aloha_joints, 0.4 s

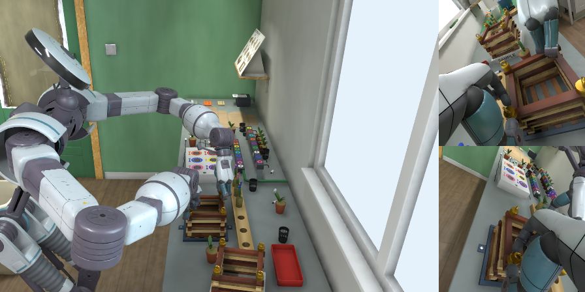R joints 113 55 -100 124 82 -44 -3, 569 -69 117, 1 -1 -100, 30 95 -1, 13, tips 24 34 133, 26 82 135, 9 54 88. L joints 107 45 -90 102 97 -52 -26, 700 64 117, -1 2 -100, -22 98 2, 13, tips 24 -34 133, 26 -82 135, 9 -54 89. Torso joints 442. Base. Camera 602 -1278 976, 5 91 -42, 100 -4 3
[1.876, 0.791, -1.570, 1.781, 1.698, -0.904, -0.455, 0.11, 0.024, -0.034, 0.133, 0.026, -0.082, 0.135, 0.009, -0.054, 0.089, 1.971, 0.955, -1.740, 2.171, 1.424, -0.770, -0.045, 0.11, 0.024, 0.034, 0.133, 0.026, 0.082, 0.135, 0.009, 0.054, 0.088, 0.442, 0.000, 0.000, 0.000]

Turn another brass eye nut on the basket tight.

[1.817, 0.836, -1.520, 1.946, 1.182, -0.905, 0.338, 0.11, 0.024, -0.034, 0.133, 0.025, -0.082, 0.135, 0.009, -0.054, 0.092, 1.882, 0.867, -1.608, 1.989, 1.898, -1.013, -0.882, 0.11, 0.024, 0.034, 0.133, 0.025, 0.082, 0.135, 0.009, 0.055, 0.092, 0.442, 0.000, 0.000, 0.000]
